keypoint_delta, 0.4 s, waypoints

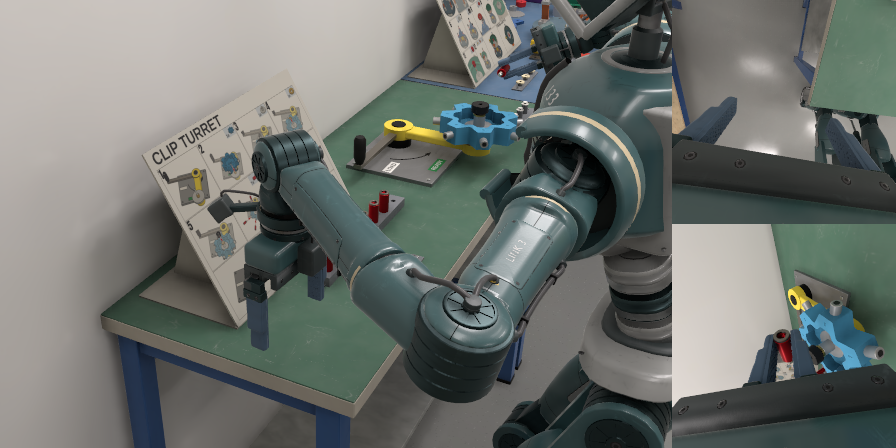R 366 613 1734, -90 42 7, 41 90 -18, 18. L -53 617 853, -1 100 1, 53 0 85, 110. Base. Camera 798, 0 50 87, 100 -1 0

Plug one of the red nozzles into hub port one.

R513518515514528507501495512 L499500501501500498502500498 B500500500
